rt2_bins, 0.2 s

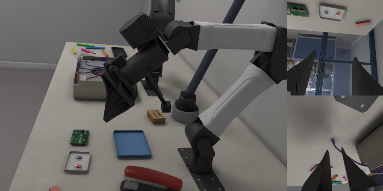R 53 -465 60, 26 -31 -91, 81 58 4, 26. L 322 283 169, 72 -6 -69, 15 99 8, 75. Camera 403 918 489, -23 -89 -39, -97 20 10

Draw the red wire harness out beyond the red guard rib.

0 130 122 161 123 127 126 168 149 103 144 128 129 110 0
